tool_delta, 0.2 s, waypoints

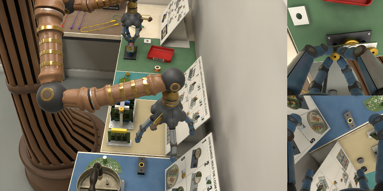R 129 961 831, 0 100 0, -21 0 98, 195, tips 0 -110 179, 109 0 179, 0 109 179, -109 0 179. L -25 1090 1732, 0 100 -1, 59 -1 -81, 20, tips 0 19 180, 21 0 179, 1 -21 180, -21 0 179. Base. Camera 1973, 3 67 74, 100 -5 0

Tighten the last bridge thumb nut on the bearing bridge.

R500500500500500500500 L500499500501501514484t500493496i491500496m499511494r509500496 B500500500
